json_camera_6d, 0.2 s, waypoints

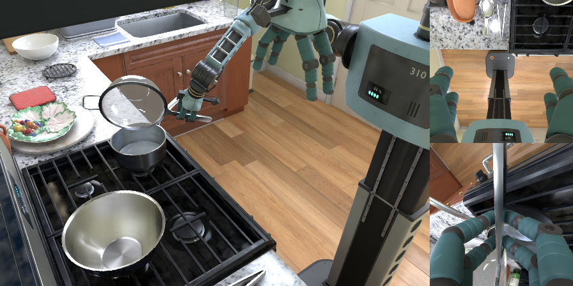R -113 -96 1266, -37 53 76, 5 83 -55, 1, tips 19 -9 130, 19 8 130, -19 6 130, -19 -9 131. L 129 -117 601, 0 80 61, -56 -50 66, 112, tips 19 66 131, 19 -66 131, -19 -66 131, -19 66 131. Camera 874, 0 -80 -61
{"right": {"position": [-0.113, -0.096, 1.266], "rotation": [0.927, 0.166, 0.335, 0.050, 0.833, -0.552], "gripper": 0.001, "thumb": [0.019, -0.009, 0.130], "index": [0.019, 0.008, 0.130], "middle": [-0.019, 0.006, 0.130], "ring": [-0.019, -0.009, 0.131]}, "left": {"position": [0.129, -0.117, 0.601], "rotation": [-0.825, 0.344, -0.447, -0.564, -0.499, 0.657], "gripper": 0.112, "thumb": [0.019, 0.066, 0.131], "index": [0.019, -0.066, 0.131], "middle": [-0.019, -0.066, 0.131], "ring": [-0.019, 0.066, 0.131]}}

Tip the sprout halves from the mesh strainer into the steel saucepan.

{"right": {"position": [-0.112, -0.097, 1.259], "rotation": [0.925, 0.189, 0.328, 0.044, 0.808, -0.588], "gripper": 0.000, "thumb": [0.019, 0.015, 0.116], "index": [0.019, -0.031, 0.098], "middle": [-0.019, -0.029, 0.104], "ring": [-0.019, 0.032, 0.093]}, "left": {"position": [0.129, -0.117, 0.600], "rotation": [-0.825, 0.343, -0.448, -0.565, -0.500, 0.657], "gripper": 0.112, "thumb": [0.019, 0.066, 0.131], "index": [0.019, -0.066, 0.131], "middle": [-0.019, -0.066, 0.131], "ring": [-0.019, 0.066, 0.131]}}
